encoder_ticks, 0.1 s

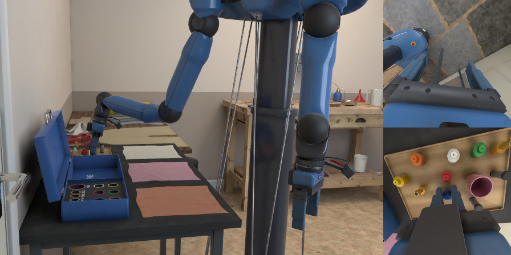R joints 81 16 85 9 -89 -38, 192 -702 40, 18 -17 -97, -67 -74 1, 23. L joints 17 3 108 0 -111 -106, 430 320 72, 0 0 -100, 100 0 0, 94. Torso joints 731. Base. Camera 1352 588 455, -82 -54 -18, -56 83 3
2969,2227,3010,2147,1037,1616,23,2237,2082,3281,2048,781,837,94,731,0,0,2048

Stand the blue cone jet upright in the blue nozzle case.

2968,2232,3051,2147,992,1624,18,2237,2082,3281,2048,781,837,94,731,0,0,2048
